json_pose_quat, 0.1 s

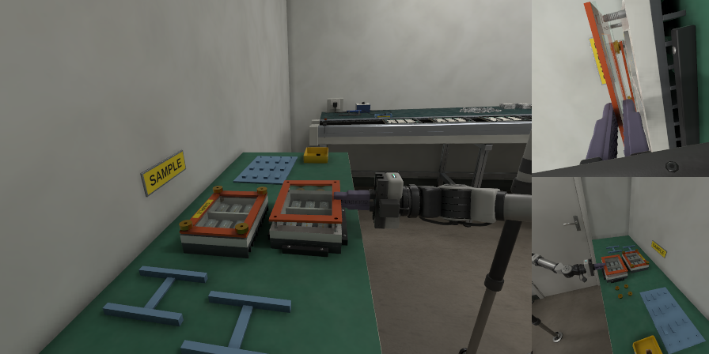R 711 24 68, 97 -24 -2, -2 0 -100, 8. Base. Camera 868 574 346, 0 -93 -36, -100 2 -6
{"arm": {"position": [0.711, 0.024, 0.068], "rotation": [0.429, -0.441, 0.561, -0.554], "gripper": 0.008}, "base": [0.000, 0.000, 0.000]}

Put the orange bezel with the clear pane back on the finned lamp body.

{"arm": {"position": [0.712, 0.025, 0.065], "rotation": [0.430, -0.440, 0.559, -0.556], "gripper": 0.000}}
